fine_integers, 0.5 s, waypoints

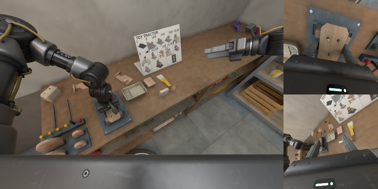R 557 -317 1123, 43 75 -51, 43 -66 -61, 70. L 394 177 847, 0 1 -100, -50 86 1, 79. Base. Head 0 55. Camera 122 0 1412, 57 0 -82, 0 -100 0
55676,-31671,112259,-21805,-2892,-7640,6979,39404,17693,84722,-8172,30320,105,7950,0,0,0,-18,9592

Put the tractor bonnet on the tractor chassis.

55685,-31678,112243,-21807,-2890,-7638,6979,39576,18184,89385,-8448,30257,-21,7950,-1,0,-3,-25,9590
